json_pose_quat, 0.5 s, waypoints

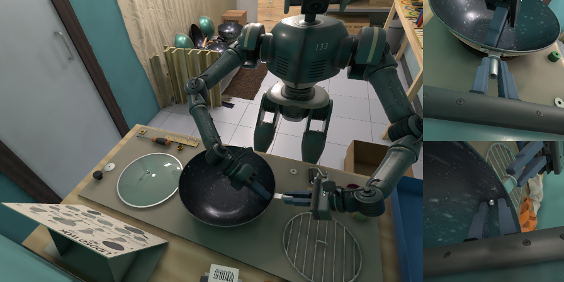R 585 -6 85, 16 85 -51, 28 45 85, 15. L 579 67 105, 0 -91 -42, -100 0 0, 14. Base. Camera 1004 55 748, -63 -35 -69, -40 91 -10
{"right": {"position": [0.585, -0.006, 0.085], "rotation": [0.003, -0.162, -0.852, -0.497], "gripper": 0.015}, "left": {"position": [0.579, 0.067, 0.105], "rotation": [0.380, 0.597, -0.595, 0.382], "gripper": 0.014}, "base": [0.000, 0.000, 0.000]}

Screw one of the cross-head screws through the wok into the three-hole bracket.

{"right": {"position": [0.585, -0.005, 0.088], "rotation": [-0.263, 0.287, -0.770, -0.505]}, "left": {"position": [0.579, 0.065, 0.105], "rotation": [0.381, 0.596, -0.594, 0.382], "gripper": 0.000}}
